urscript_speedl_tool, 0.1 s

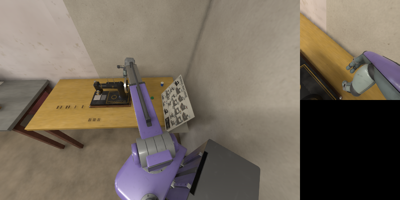R -243 696 819, -19 96 -22, -27 17 95, 31, tips 15 25 122, 24 71 123, 7 70 123, -9 31 78, -18 32 70. Base. Head -55 52. Camera 1670, 0 79 61, 100 0 0

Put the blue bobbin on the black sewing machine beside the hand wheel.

speedl(in_tool([-0.209, 0.060, 0.139, -0.14, -0.48, -1.25]), a=5)
rq_move(171)
set_thumb([0.000, 0.000, 0.000])
set_index([0.000, 0.000, 0.000])
set_middle([0.000, 0.000, 0.000])
set_ring([0.000, 0.000, 0.000])
set_little([0.000, 0.000, 0.000])
set_base([0.000, 0.000, 0.00])
set_head([0.00, 0.00])
